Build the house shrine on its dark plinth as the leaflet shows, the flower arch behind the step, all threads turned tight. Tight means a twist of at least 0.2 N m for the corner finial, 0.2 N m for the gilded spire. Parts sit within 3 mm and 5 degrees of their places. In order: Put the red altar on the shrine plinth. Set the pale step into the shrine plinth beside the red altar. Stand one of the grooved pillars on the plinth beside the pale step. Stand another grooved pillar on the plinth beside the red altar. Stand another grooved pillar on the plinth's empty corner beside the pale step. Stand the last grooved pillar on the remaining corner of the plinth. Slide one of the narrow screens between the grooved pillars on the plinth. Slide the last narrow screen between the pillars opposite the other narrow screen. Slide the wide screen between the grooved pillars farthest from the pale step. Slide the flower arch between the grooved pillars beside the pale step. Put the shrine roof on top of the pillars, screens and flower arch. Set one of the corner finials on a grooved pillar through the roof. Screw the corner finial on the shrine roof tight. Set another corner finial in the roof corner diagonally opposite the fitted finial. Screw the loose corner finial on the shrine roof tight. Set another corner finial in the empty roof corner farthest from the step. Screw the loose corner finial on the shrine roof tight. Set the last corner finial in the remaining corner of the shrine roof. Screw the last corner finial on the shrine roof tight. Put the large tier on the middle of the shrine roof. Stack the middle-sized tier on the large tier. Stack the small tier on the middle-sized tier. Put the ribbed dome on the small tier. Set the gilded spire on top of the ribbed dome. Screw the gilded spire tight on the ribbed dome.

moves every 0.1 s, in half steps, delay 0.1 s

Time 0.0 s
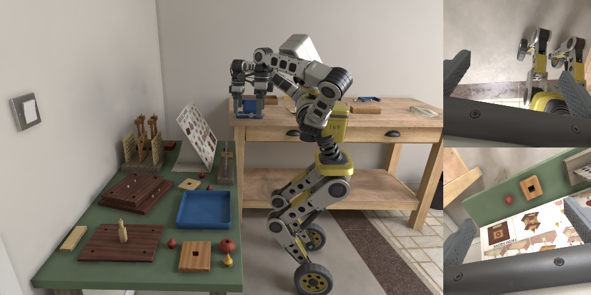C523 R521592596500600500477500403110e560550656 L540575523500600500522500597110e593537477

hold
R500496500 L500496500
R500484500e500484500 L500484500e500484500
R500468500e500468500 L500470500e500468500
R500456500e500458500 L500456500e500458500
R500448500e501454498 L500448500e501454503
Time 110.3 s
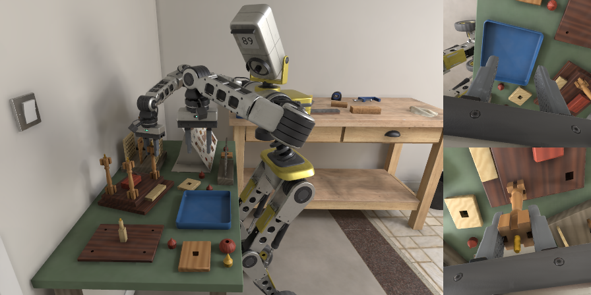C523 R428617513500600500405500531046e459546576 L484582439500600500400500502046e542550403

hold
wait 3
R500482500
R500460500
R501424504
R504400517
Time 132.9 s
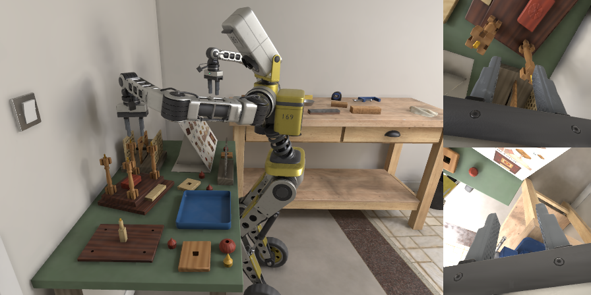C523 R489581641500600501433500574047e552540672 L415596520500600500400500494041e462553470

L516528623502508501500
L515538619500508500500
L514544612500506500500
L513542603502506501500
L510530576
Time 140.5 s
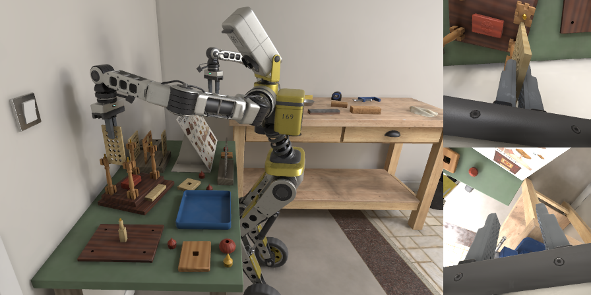C523 R489581641500600500433500574047e552539672 L404586479500600500470500405005e471547455

L500594500e503528486
L500594500
L500586500
L500576500
L500556500
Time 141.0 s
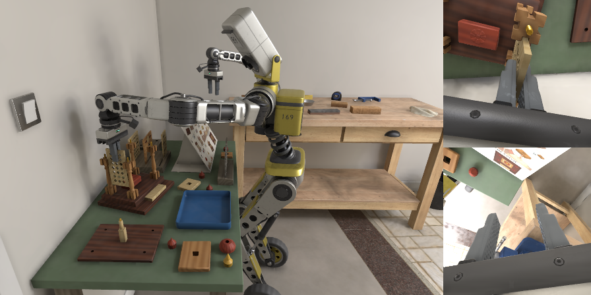C523 R489581641500600500433500574047e552540672 L404612479500600500470500405005e471556452

L500536500
L500516500
hold
hold
L500502500500500500517
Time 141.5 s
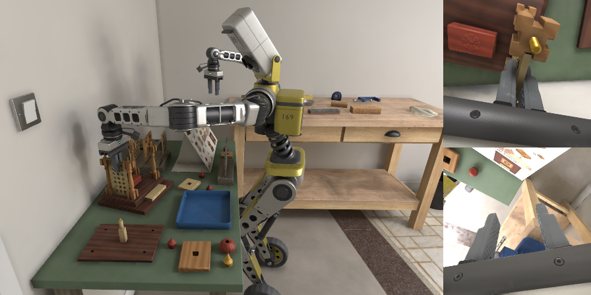C523 R489581641500600500433500574047e552540672 L404618479500600500470500405005e471558451

hold
hold
hold
hold
hold
L500484500
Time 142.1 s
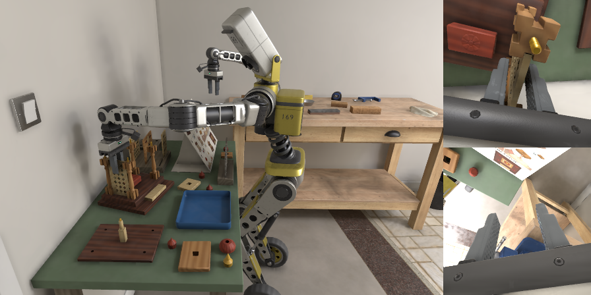C523 R489581641500600500433500574047e552540672 L404619479500600500470500405022e471558451

L500462500
L500430504500502500500
L503412516500506500500
L510424553500518500500
L520450591498532499518
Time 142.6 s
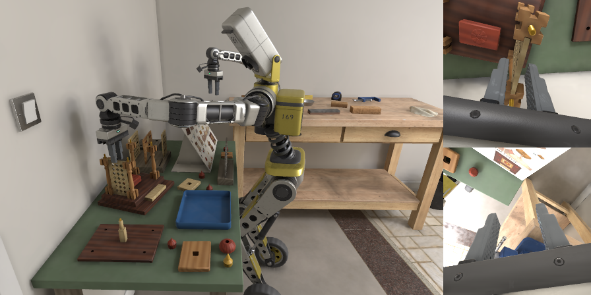C523 R489581641500600500433500574047e552540672 L405603481499600501467500406022e471552453

L524470614498540499500
L524480620500542500500e479476545
L525486621500542500500e476478553
L525490621500542500500
L525496621501542498500
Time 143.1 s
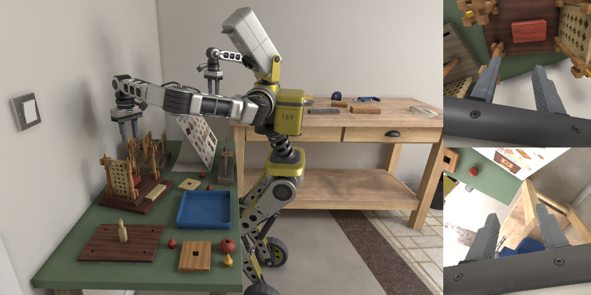C523 R489581641500600501433500574047e552540672 L411596512499600499434499425040e464547466

L525502621503542499500
L525512621502542501500
L525522621500542500500
L524526618500542500500
L524528618502542501500
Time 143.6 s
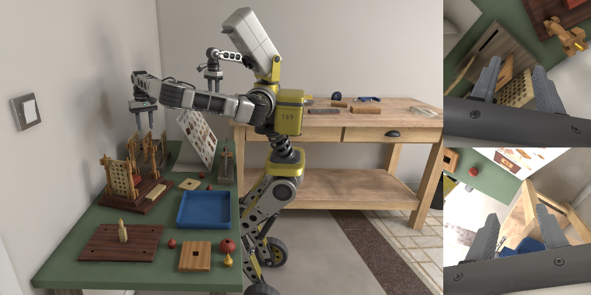C523 R489581641500600501433500574047e552540672 L418598541500600500412500452040e459548483

L524528618502540501500
L525528616500540500500
L524526612500540500500
L522524602500536500500
L516518577502526501500
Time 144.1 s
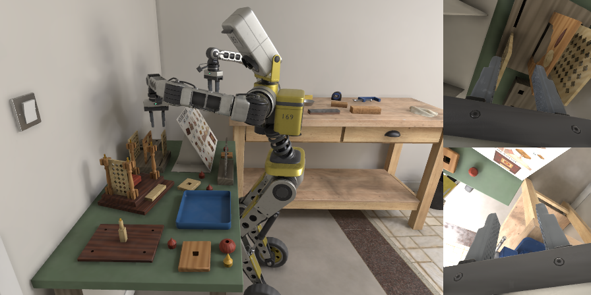C523 R489581641500600501433500574047e552540672 L424606573500600500401500489040e458552509

L510510547502516501500
L503504520
L500502506500502500500
hold
hold
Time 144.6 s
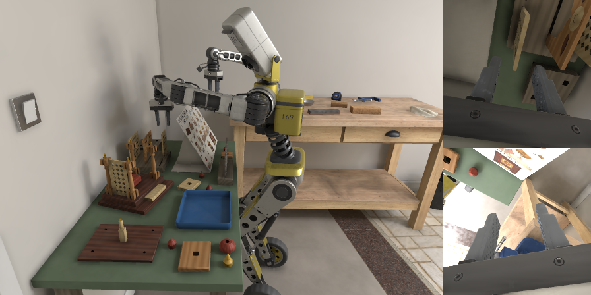C523 R489581641500600500433500574047e552540672 L426609584500600500400500503040e461555521

L500518494
L500540489500498500500
L497560484
L500570483502498501500
L500564483
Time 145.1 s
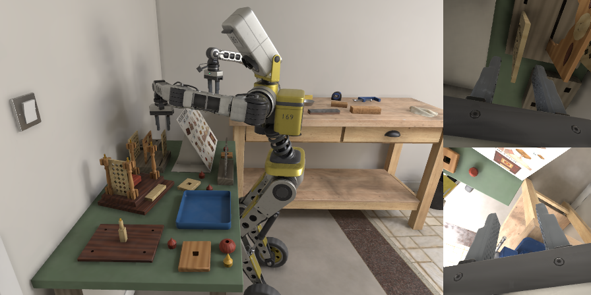C523 R489581641500600500433500574047e552540672 L426616582500600500400500502040e460558519

L500550487e495514490
L500526494e497508497
L501506498e499502497
hold
hold
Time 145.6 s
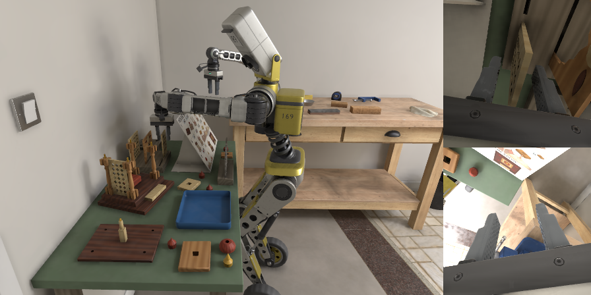C523 R489581641500600500433500574047e552540672 L426627579500600501400500501040e459562515

hold
hold
L500500500500500500460
hold
hold
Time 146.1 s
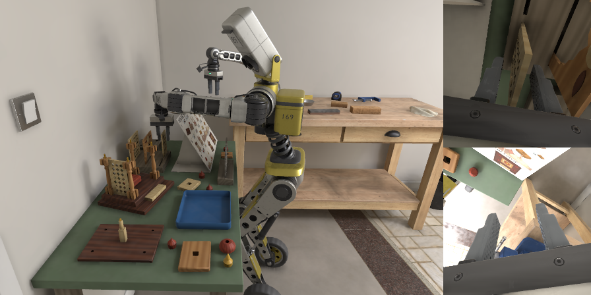C523 R489581641500600500433500574047e552540672 L426627580500600501400500501006e459562515

hold
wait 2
L500484500
L499464497500498500500
L498432489500492500500
L495412473498484499500
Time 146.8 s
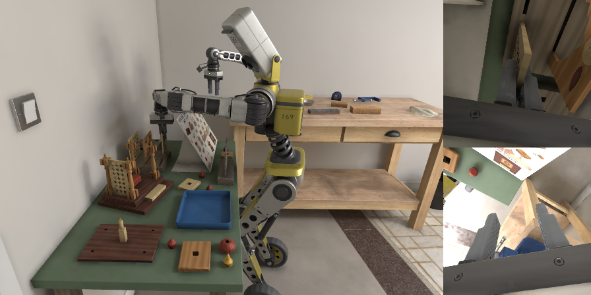C523 R489581641500600500433500574047e552540672 L426622579500600501400500500005e458558514

L489408443500466500500
L487418416500452500500
L483422402500444500500
L486424401499442497500
L486426401499442497500
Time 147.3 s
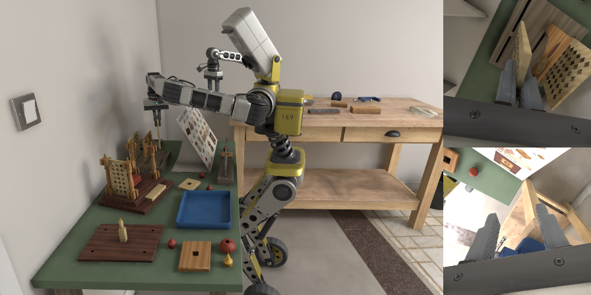C523 R489581641500600500433500574047e552540672 L424601563499600501405499468005e458548499

L485426403498444499500
L483424402498444499500
L483424402500444500500
L483426402500444500500e525468445
L486432405498444499500e526470454
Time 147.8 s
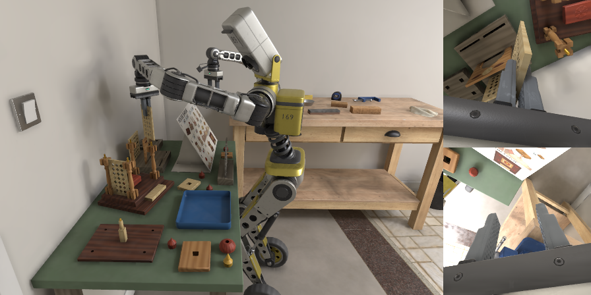C523 R489581641500600500433500574047e552540672 L419578534500600501439500421005e464538477

L488462417498450499500e522482457
L489496432500460500500e513502460
L493522461500478500500e507512471
L497532486
L500522500
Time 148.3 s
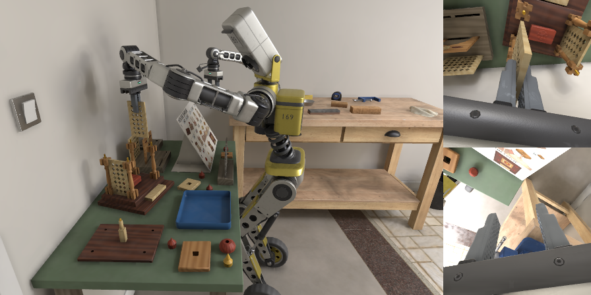C523 R489581640500600500433500574047e552540672 L417574517500600501470501405005e467538468

hold
hold
L500500500
L500504500
L502514501
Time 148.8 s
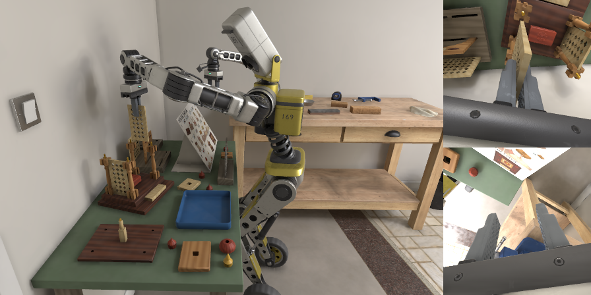C523 R489581641500600500433500574047e552540672 L417576517500600500469500405005e467538468

L501526503
L501530503
L500528500
L501516498
L500506500
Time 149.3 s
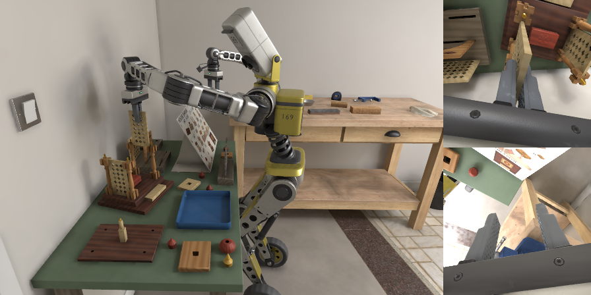C523 R489581641500600500433500574047e552540672 L417583517500600500469500405005e467540466

hold
hold
L500516500
L500534500
L501560498
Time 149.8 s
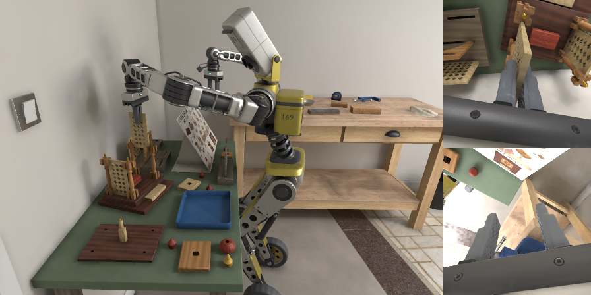C523 R489581641500600500433500574047e552540672 L417585517500600500469500405005e466541466

L500580500
L500594500
L500594500
L501588498
L500576500e497524497
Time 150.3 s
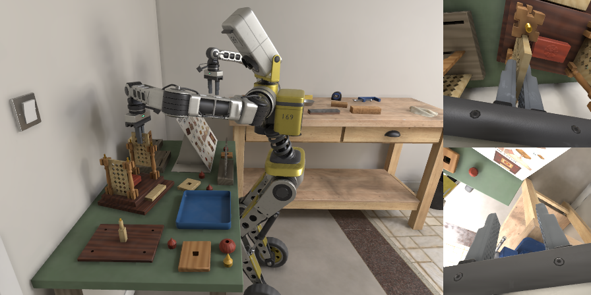C523 R489581641500600500433500574047e552540672 L417610517500600500469500405005e465552463

L500556500
L502536501
L500516500
hold
hold
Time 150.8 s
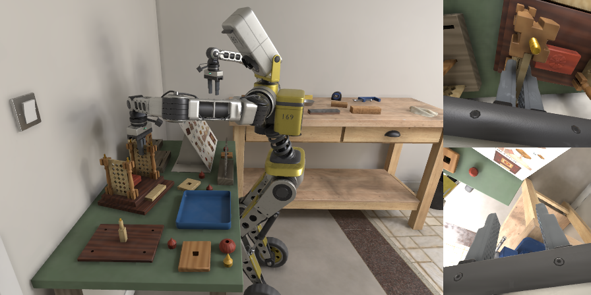C523 R489581641500600500433500574047e552540672 L417618517500600500469500405005e464554463

L500502500500500500517
hold
hold
hold
hold
hold
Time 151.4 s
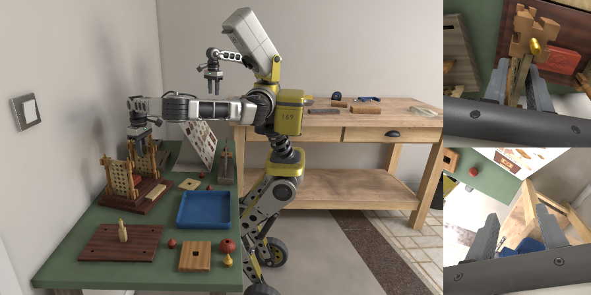C523 R489581641500600500433500574047e552540672 L417619517500600500469500405022e464555463

L500484500
L500462500
L500430500
L505408498
L530406488
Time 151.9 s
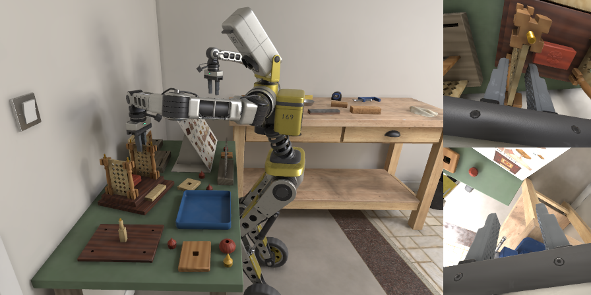C523 R489581641500600500433500574047e552540672 L417608517500600501469500405022e466550463

L559416473
L582430458
L595442452e556484431
L597450451
L591454455
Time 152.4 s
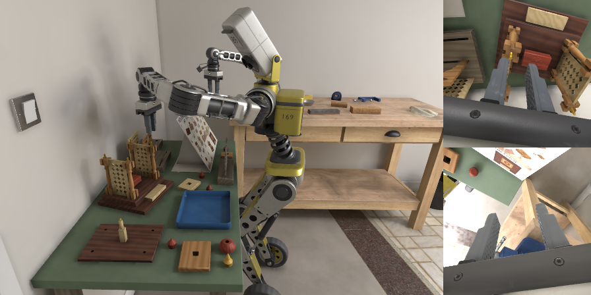C523 R489581641500600500433500574047e552540672 L433589509499600501469500405022e475545450

L568466468
L542480479
L521490491
hold
hold
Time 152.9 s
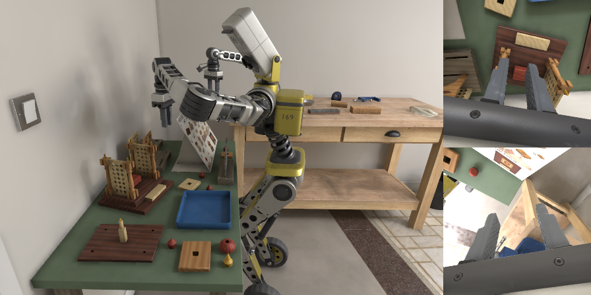C523 R489581641500600500433500574047e552540672 L449581501499600501469500405022e484546441

hold
B498500500
B492500500
B483500500
B474500500
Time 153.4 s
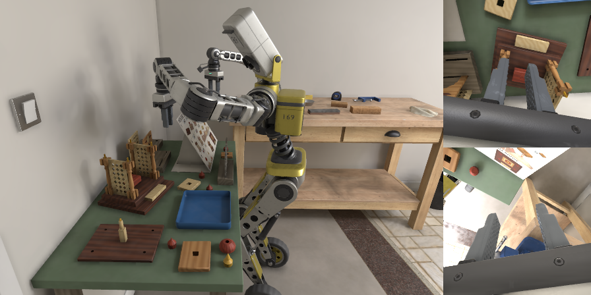C523 R492581640500600500433500574047e555540671 L452582500500600500469500405022e487546440

B466500500
B459500500
B452500500
B446500500
B441500500
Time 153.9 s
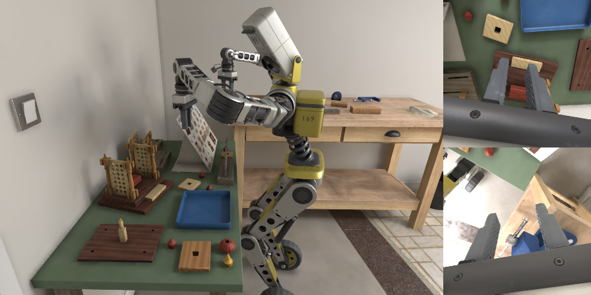C523 R514581633500600500433500574047e578540665 L474582494500600500469500405022e509546434

B437500500
B433500500
B430500501
B429500501
B429500500
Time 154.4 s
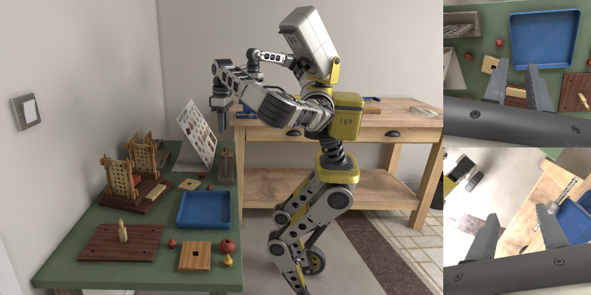C523 R549581623500600500433500574047e612540655 L509581484500600500469500405022e544546424

B431500500
B433500500
B436500500
B440500500
B445500500
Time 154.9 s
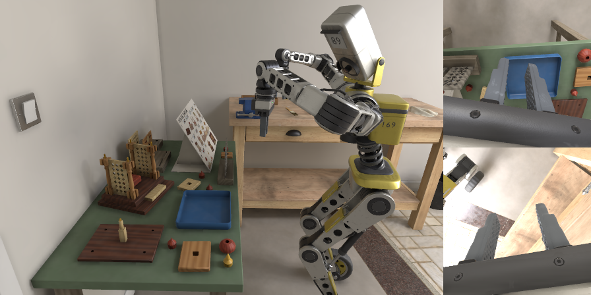C523 R581581615500600500433500574047e640540647 L541581475500600500469500405022e572546416

B451500500
B457500500
B465500500
B473500500
B482500501
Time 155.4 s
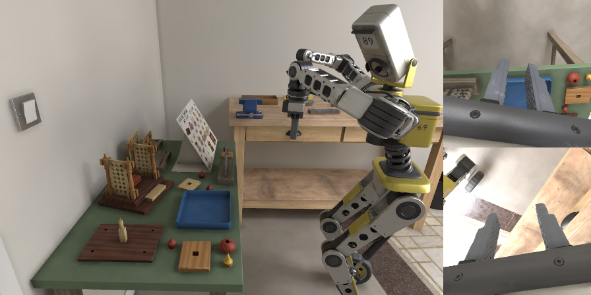C523 R603581608500600501433499574047e665540640 L564581469500600500469500405022e597546409

B490500501
B499500502
B508500507
B518500516
B527501525
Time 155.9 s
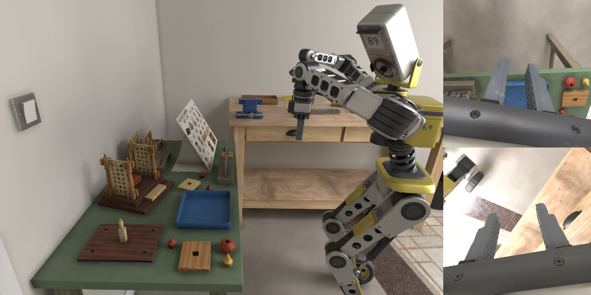C523 R601581607500600500431499572047e663540640 L565581466500600500472500404022e601546407

L498502499 B535501534
R496500498 B542501541
B549502548
L498502499498498499500 B555503554
B561504559
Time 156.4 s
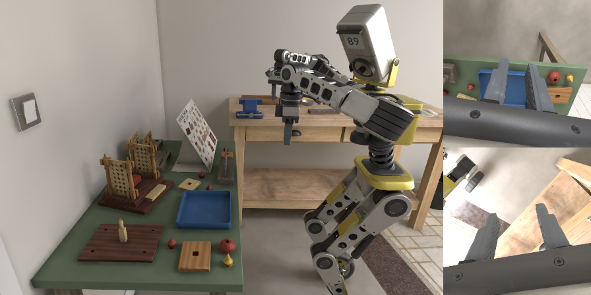C523 R568581600500600500422500562047e631540641 L552581456500600500485500401022e597546403

L499500497500500500500 B565504563
B568504566
B569504567
B570504568
B569504567
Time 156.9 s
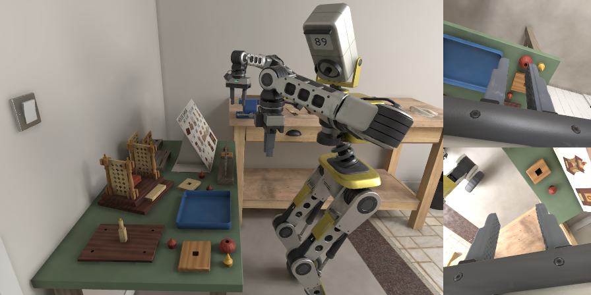C523 R510581573500600500408500539047e554540629 L532581430500600500513500401022e589546390

B568504565
B565504562
B560504559
B555503554
B549502547
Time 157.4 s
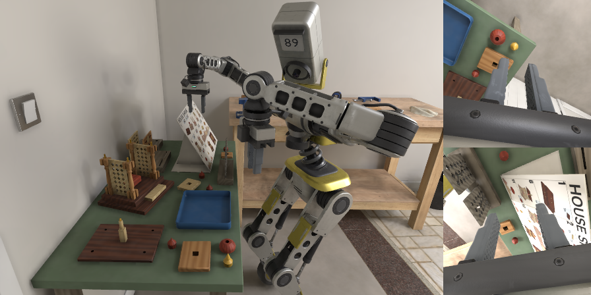C523 R467581539500600501401500517047e497540603 L521582405500600500535500406022e586546379

L501500502 B541501540
B533501533
L501500502 B525501525
B517500516
R502500504 B508500507
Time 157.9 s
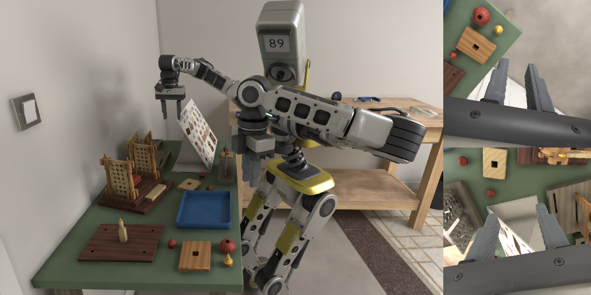C523 R449581519500600501400500506047e472540586 L518582392500600500545500411022e585546373

L501498502
L501498502
hold
hold
hold
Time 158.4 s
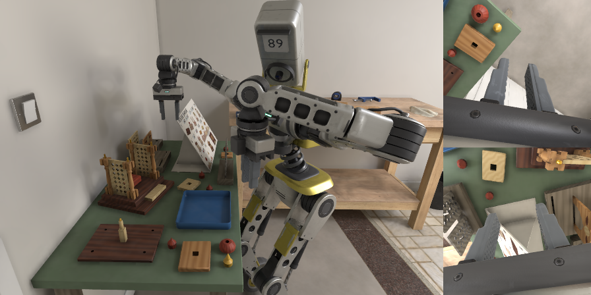C523 R449581519500600500400500506047e472540586 L518582392500600500545500411022e585546373

hold
R486506509
R470514521500500500494
R445526539500498500500
R425536552
R410544562
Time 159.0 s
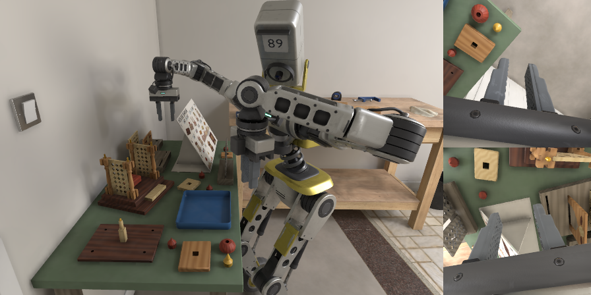C523 R440585525500600500400500505041e472545589 L518582392500600500545500411022e585546373

R402548565500498500500
R401548568e496514500
R401546568501498502500e489508490
R401544566501498502500e482506480
R402546565501496502500e476506472
